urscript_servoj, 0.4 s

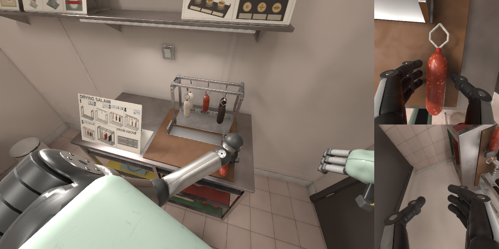R joints 129 51 -116 131 -72 -8 78, 526 -235 1197, 49 -1 -87, 1 100 -1, 45, tips 0 -32 145, 23 31 146, 0 31 147, -23 31 146. L joints 18 2 -30 90 16 -96 119, 569 84 889, 21 6 -98, 28 -96 0, 58, tips 0 38 145, 23 -37 147, 0 -37 147, -23 -37 147. Torso joints 860. Base. Camera 123 42 1587, 58 38 -72, 54 -84 0
servoj([2.2541, 0.8908, -2.0319, 2.2873, -1.2599, -0.1368, 1.3557]) # right
rq_move(163) # right
set_thumb([0.000, -0.032, 0.145]) # right
set_index([0.023, 0.031, 0.146]) # right
set_middle([0.000, 0.031, 0.147]) # right
set_ring([-0.023, 0.031, 0.146]) # right
servoj([0.3133, 0.0327, -0.5279, 1.5772, 0.2865, -1.6785, 2.0820]) # left
rq_move(138) # left
set_thumb([0.000, 0.038, 0.145]) # left
set_index([0.023, -0.037, 0.147]) # left
set_middle([0.000, -0.037, 0.147]) # left
set_ring([-0.023, -0.037, 0.147]) # left
set_torso([0.860])
set_base([0.000, 0.000, 0.0000])

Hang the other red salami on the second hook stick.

rq_move(162) # right
set_thumb([0.000, -0.032, 0.144]) # right
set_middle([0.000, 0.031, 0.146]) # right
servoj([0.3129, 0.0329, -0.5280, 1.5782, 0.2866, -1.6783, 2.0819]) # left
rq_move(181) # left
set_thumb([0.000, 0.026, 0.145]) # left
set_index([0.023, -0.024, 0.147]) # left
set_middle([0.000, -0.025, 0.147]) # left
set_ring([-0.023, -0.025, 0.147]) # left
set_base([0.000, 0.000, -0.0003])
